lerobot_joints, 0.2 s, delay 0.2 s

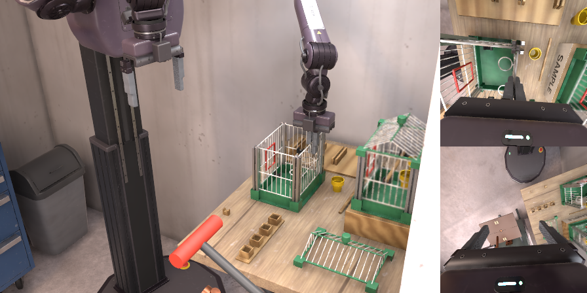R joints 132 45 -117 122 -78 26 163, 404 -182 479, 0 0 -100, 0 100 0, 110. L joints 78 56 -117 91 -53 -7 49, 436 326 153, 0 0 -100, 97 26 0, 2. Torso joints 935. Base. Camera 1231 -745 863, -66 59 -47, 68 73 -4
{"right_j1.pos": 132.2, "right_j2.pos": 45.2, "right_j3.pos": -117.5, "right_j4.pos": 122.0, "right_j5.pos": -78.2, "right_j6.pos": 26.3, "right_j7.pos": 162.5, "right_grip.pos": 100, "left_j1.pos": 78.0, "left_j2.pos": 55.9, "left_j3.pos": -116.7, "left_j4.pos": 90.6, "left_j5.pos": -52.9, "left_j6.pos": -7.2, "left_j7.pos": 48.8, "left_grip.pos": 2, "t1.pos": 935.0, "forward.pos": 0.0, "left.pos": 0.0, "turn_left.pos": 0.0}

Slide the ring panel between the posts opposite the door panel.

{"right_j1.pos": 132.2, "right_j2.pos": 45.2, "right_j3.pos": -117.5, "right_j4.pos": 121.9, "right_j5.pos": -78.3, "right_j6.pos": 26.4, "right_j7.pos": 162.5, "right_grip.pos": 100, "left_j1.pos": 78.1, "left_j2.pos": 56.0, "left_j3.pos": -116.7, "left_j4.pos": 90.8, "left_j5.pos": -53.1, "left_j6.pos": -7.3, "left_j7.pos": 48.9, "left_grip.pos": 18, "t1.pos": 934.7, "forward.pos": -0.1, "left.pos": -0.1, "turn_left.pos": 0.0}
